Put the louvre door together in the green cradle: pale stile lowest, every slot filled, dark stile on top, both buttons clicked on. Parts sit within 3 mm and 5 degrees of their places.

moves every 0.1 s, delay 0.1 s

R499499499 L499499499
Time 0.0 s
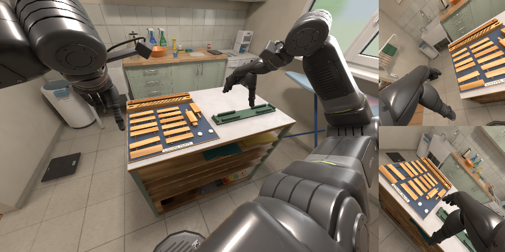C543 R545556352500600500442500582096t515488623i521606624m504606625r487607622l472604602e612558306 L450555320500600500557500418096t515512623i521394624m504394625r487393622l472396602e401519252 E465540

R500496499 L500496499e501505505
R500488498e498496503 L500488498e501512511
R500479498e495491506 L500480498e502513513
R499474499e495486507 L499476499e504511513
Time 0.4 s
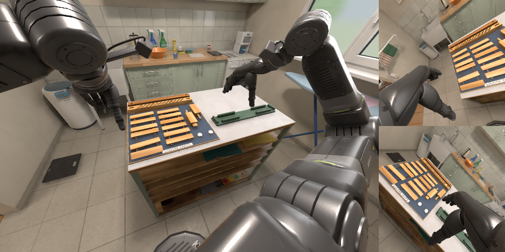C542 R545556353500600500442500582096t515488623i521606624m504606625r487607622l472604602e610560308 L449554321500600500557500418096t515512623i521394624m504394625r487393622l472396602e401526255 E465540

R499476500e495485505 L499477500e506510513
R498482500e496489504 L498483500e507512513
Re495497504 Le508517511
hold
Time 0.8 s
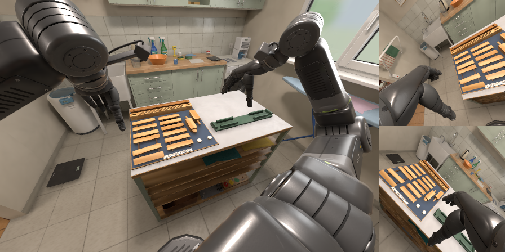C541 R543557355500600500442500582096t515488623i521606624m504606625r487607622l472604602e607563312 L447556323500600500558500418096t515512623i521394624m504394625r487393622l472396602e401539262 E465540

hold
hold
hold
hold
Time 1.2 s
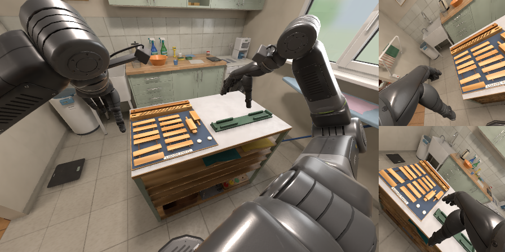C541 R543557355500600500442500582096t515488623i521606624m504606625r487607622l472604602e606563312 L447556323500600500557500418096t515512623i521394624m504394625r487393622l472396602e402540263 E465540

B500498496
B500491484
B500481467
B499471451
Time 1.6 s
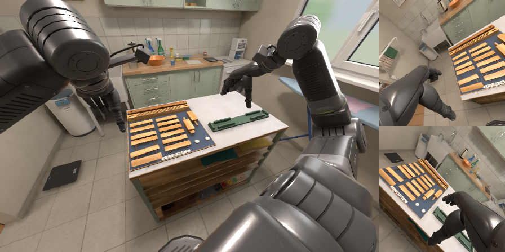C541 R543557355500600500442500582096t515488623i521606624m504606625r487607622l472604602e609564313 L448556324500600500557500418096t515512623i521394624m504394625r487393622l472396602e404540264 E465540

B499466442
B498464438
B498466442
B499472453
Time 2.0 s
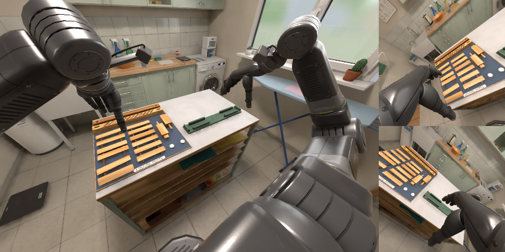C541 R543558355499600499442500582096t515488623i521606624m504606625r487607622l472604602e606564311 L448556323499600499557500418096t515512623i521394624m504394625r487393622l472396602e401540262 E465540

B500481467
B500492484
B501495489
B504488477
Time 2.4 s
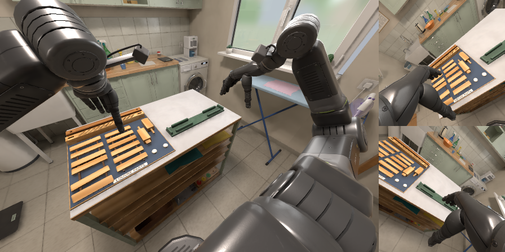C541 R542557354500600500442500582096t515488623i521606624m504606625r487607622l472604602e606563312 L446556323500600500558500418096t515512623i521394624m504394625r487393622l472396602e400540262 E465540

B507477459
B508468446
B509464440
B509464439
